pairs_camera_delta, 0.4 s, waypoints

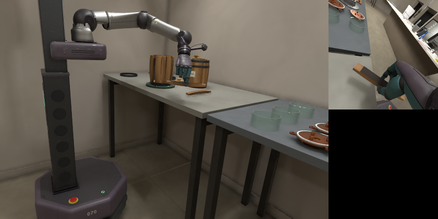R 105 -129 1020, -6 95 29, 0 29 -96, 9, tips 15 30 124, 15 63 126, 7 45 63, -10 43 56, -22 42 51. Base. Camera 1073, 6 -95 -29

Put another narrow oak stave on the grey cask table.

position x=+0 y=+0 z=+0 grip=-9 thumb thumb_x=+2 thumb_y=+18 thumb_z=-5 index index_x=+3 index_y=-17 index_z=-5 middle middle_x=+0 middle_y=+0 middle_z=+0 ring ring_x=+0 ring_y=-1 ring_z=+0 little little_x=+1 little_y=-1 little_z=+0 | base forward=+70 left=-37 turn_left=+4.6
